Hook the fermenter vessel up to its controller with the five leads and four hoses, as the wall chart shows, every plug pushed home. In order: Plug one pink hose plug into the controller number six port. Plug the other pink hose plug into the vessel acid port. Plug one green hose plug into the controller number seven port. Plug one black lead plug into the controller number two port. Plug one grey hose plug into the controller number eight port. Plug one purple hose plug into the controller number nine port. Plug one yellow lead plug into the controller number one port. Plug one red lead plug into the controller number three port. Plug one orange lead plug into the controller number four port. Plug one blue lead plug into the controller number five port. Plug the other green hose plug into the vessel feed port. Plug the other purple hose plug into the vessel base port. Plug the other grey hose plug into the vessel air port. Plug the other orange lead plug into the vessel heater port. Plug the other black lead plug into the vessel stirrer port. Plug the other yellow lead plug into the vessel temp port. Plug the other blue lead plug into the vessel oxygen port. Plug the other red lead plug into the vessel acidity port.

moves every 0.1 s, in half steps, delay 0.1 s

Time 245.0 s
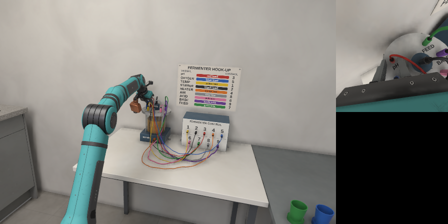C517 R472603624533578553585500448030

R449404476
R433392484503498499500
R417394494503498499500
R404400501
R400414497
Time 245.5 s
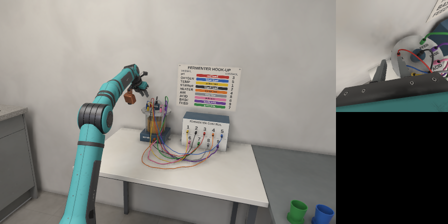C517 R462586620533577554586500448030

R400430486499502502500
R414448481497502501500
R434462484
R458474491
R478484494
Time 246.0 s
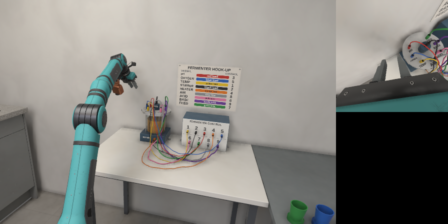C517 R443572619533578554585500448030

hold
hold
hold
hold
hold
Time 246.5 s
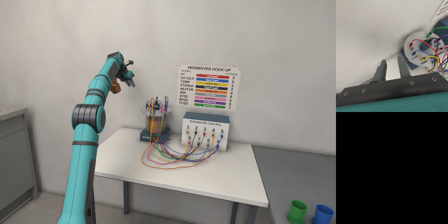C517 R440571618533578553585500448030

hold
hold
hold
hold
hold
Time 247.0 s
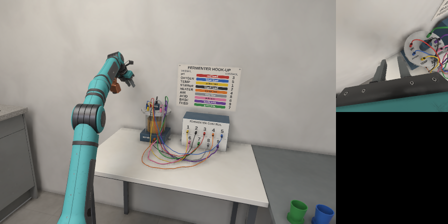C517 R440571618533578553585500448030

done
